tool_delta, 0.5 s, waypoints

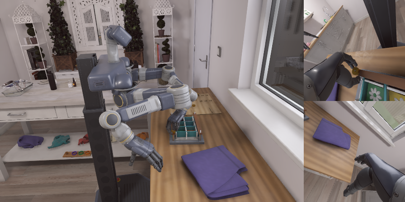R -56 553 649, 0 100 0, 99 0 -14, 96, tips 15 -12 123, 21 106 124, 4 106 125, -13 107 122, -28 104 102. L 95 662 1068, -3 100 -2, 81 4 59, 32, tips 15 -23 124, 23 -70 126, 6 -70 125, -10 -40 64, -21 -39 57. Base. Camera 755, -2 40 92, 100 5 0

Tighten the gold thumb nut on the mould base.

R500500500 L501499499501496414500t501500500i500500500m500500500r500500501l500500502 B500500500
